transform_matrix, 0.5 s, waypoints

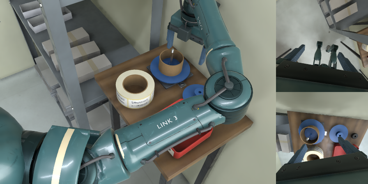R 493 -420 139, 1 0 -100, -49 -87 0, 104. L 388 152 268, 0 0 -100, 0 -100 0, 110. Base. Camera -138 -362 712, 62 9 -78, 15 -99 1
right matrix: 0.870 -0.493 0.005 0.493 -0.493 -0.870 0.000 -0.420 0.004 -0.003 -1.000 0.139; gripper: 0.104
left matrix: 1.000 0.001 0.002 0.388 0.001 -1.000 0.000 0.152 0.002 0.000 -1.000 0.268; gripper: 0.110
base: 0.000 0.000 0.000

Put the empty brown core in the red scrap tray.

right matrix: 0.875 -0.484 -0.001 0.532 -0.484 -0.875 0.000 -0.382 -0.001 0.000 -1.000 0.087
left matrix: 1.000 0.001 0.001 0.388 0.001 -1.000 -0.001 0.152 0.001 0.001 -1.000 0.268
